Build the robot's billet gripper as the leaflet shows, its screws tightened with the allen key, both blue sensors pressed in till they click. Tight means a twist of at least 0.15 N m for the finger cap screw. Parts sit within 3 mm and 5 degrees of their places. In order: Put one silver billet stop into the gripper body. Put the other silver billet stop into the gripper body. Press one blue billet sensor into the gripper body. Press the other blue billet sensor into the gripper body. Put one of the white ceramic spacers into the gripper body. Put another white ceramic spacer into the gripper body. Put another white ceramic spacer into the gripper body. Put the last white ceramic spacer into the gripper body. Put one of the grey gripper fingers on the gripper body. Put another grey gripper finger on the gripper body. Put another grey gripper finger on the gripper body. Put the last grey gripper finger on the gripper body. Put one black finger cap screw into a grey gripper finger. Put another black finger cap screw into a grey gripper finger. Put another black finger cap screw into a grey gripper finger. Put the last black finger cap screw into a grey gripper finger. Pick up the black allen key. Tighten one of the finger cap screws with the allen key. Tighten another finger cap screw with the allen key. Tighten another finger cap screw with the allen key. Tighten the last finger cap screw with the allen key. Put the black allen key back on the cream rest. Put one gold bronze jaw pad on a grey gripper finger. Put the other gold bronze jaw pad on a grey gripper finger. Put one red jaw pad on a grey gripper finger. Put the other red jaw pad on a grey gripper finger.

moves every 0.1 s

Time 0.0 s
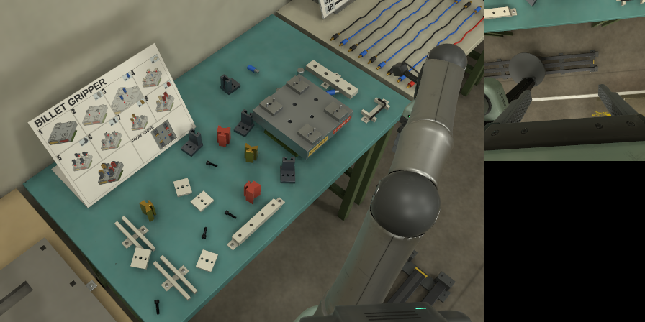C556 R606728424500600500571500571110e569661341

hold
B500497500
B500489500
B500478500
B500467500
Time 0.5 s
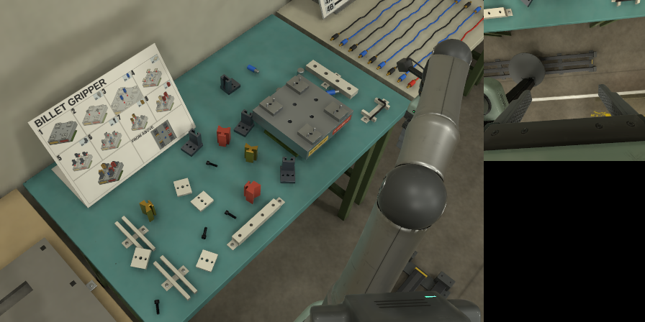C556 R611728428500600500571500571110e572661345

B500458500
B500450500
B500444500
B500439500
B500436501
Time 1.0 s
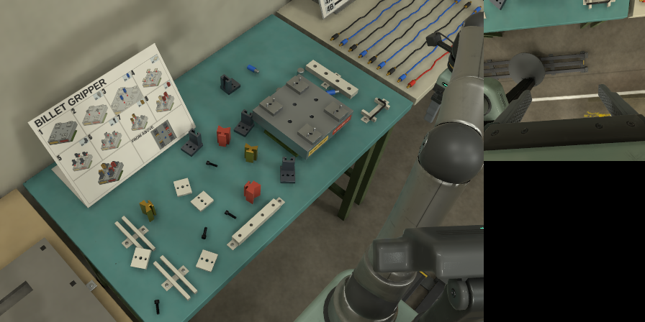C556 R632728449500600500571500571110e592661365

B500434501
B500435500
B500438500
B500443500
B500449500
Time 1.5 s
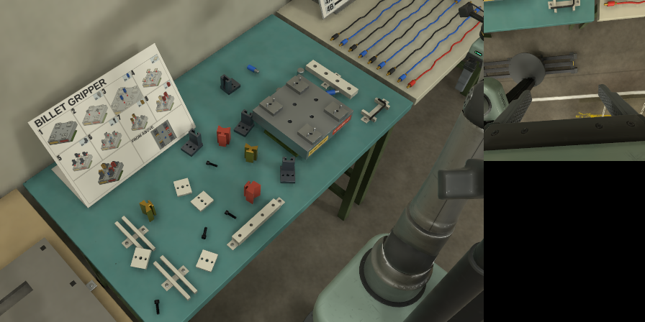C556 R656728474500600500570500571110e617661390

B500456500
B500464500
B500474500
B500485500
hold
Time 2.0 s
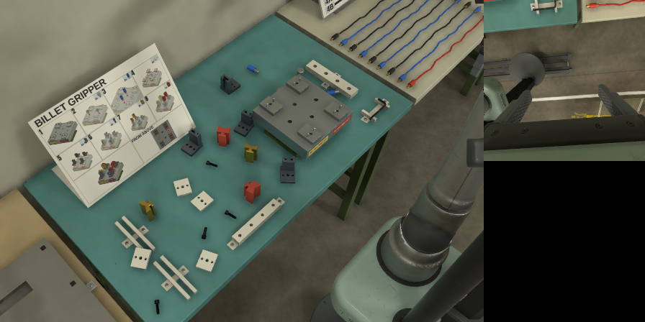C556 R667728485500600500570500571110e630661402

hold
hold
hold
hold
hold
R493502505500500500460
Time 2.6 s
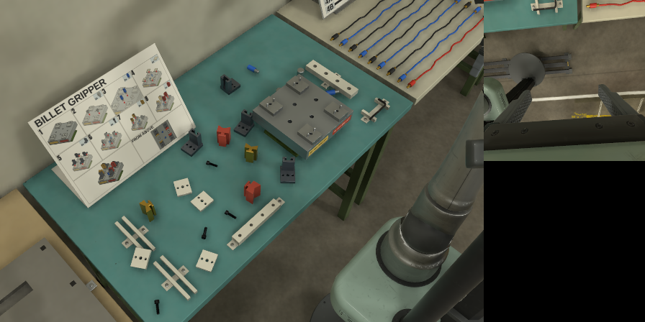C556 R666728485500600500571500571110e629661402

R483505510500500500460
R472512517501500501460
R463519523501500501460
R457524528502500502468
R452527531503500502500
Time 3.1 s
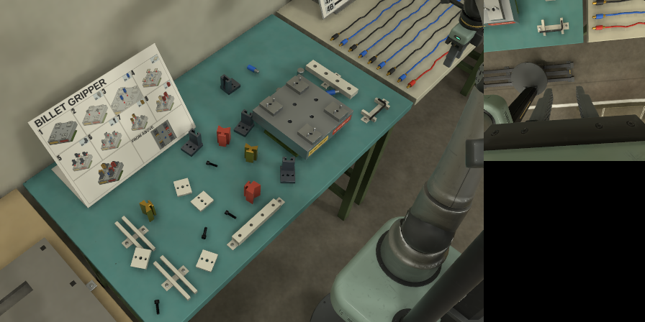C556 R647737496498600502571500571038e628663407

R451528531503500503500
R451530531503500503500
R452530531503500503500
R451529530503500503500
R451530531503500503500
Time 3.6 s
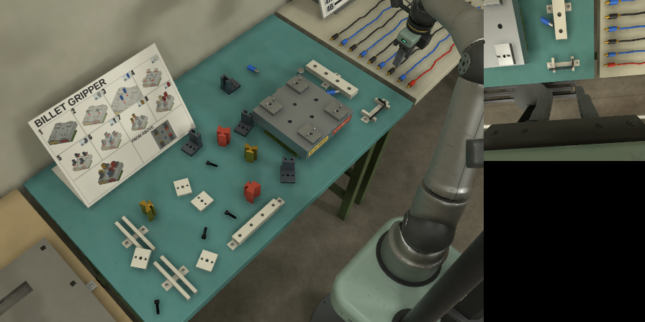C556 R620754513492599507571501571038e625668421

R452530530503500503500e495517530
R452530530503500503500
R453530530504500503500
R452531531504500502500
R452531531503500502500
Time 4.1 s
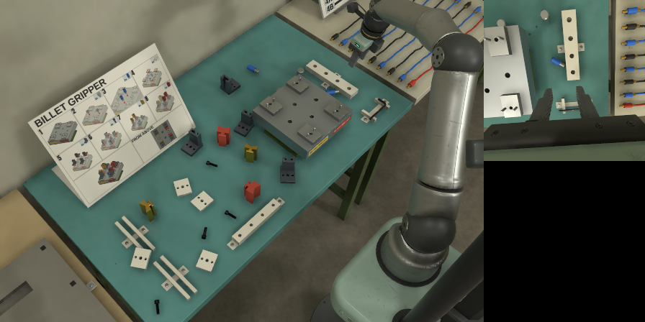C556 R596769528488599512571500571038e619679438

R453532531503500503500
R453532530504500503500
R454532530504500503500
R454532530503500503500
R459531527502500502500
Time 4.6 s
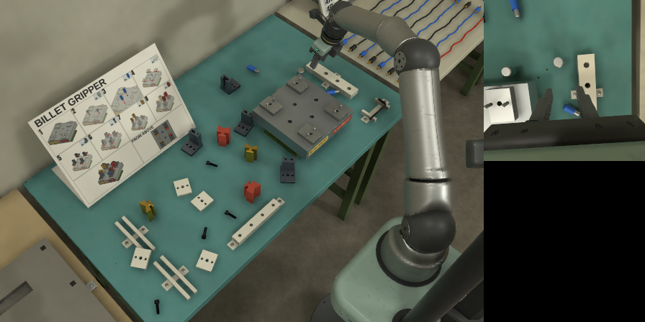C556 R567789546483597516571501571038e607697455

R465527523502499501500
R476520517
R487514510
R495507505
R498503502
